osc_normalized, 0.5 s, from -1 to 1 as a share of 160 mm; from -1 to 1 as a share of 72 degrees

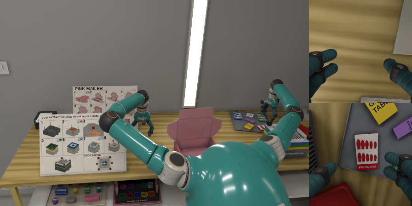R 521 -638 105, 0 0 -100, 99 -12 0, 68, tips 0 -43 146, 12 42 146, -12 41 146. L 548 227 125, -1 0 -100, 21 98 0, 66, tips 0 42 146, 12 -41 146, -12 -41 147. Base. Camera -560 543 944, 83 -29 -48, -31 -95 3

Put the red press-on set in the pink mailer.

[0.064, -0.089, -0.278, 0.001, 0.001, 0.007, -0.07, 0.000, 0.000, 0.000, 0.000, 0.000, 0.000, 0.000, 0.000, 0.000, 0.000, 0.000, 0.000, 0.000, 0.000, 0.000, -0.04, 0.000, 0.000, 0.000, 0.000, 0.000, 0.000, 0.000, 0.000, 0.000, 0.000, 0.000, 0.000]
